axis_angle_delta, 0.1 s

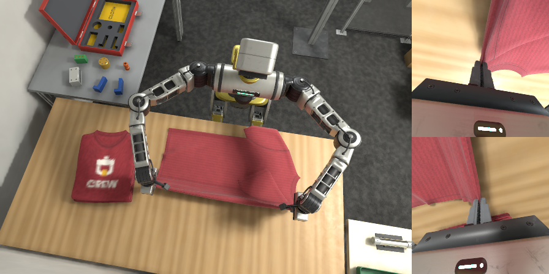R 535 -349 864, 0 0 -100, 100 0 0, 4. L 535 292 863, 0 0 -100, -100 0 0, 4. Base. Camera 741 -79 2104, -36 -5 -93, -17 99 1

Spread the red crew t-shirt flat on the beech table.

right position: 1.8 0.0 -1.7; rotation: -0.83 -0.53 -0.14 0.2; gripper: 0.2
left position: 1.8 0.0 -1.5; rotation: 0.45 -0.89 -0.02 0.2; gripper: 0.2
base: 0.0 0.0 0.0
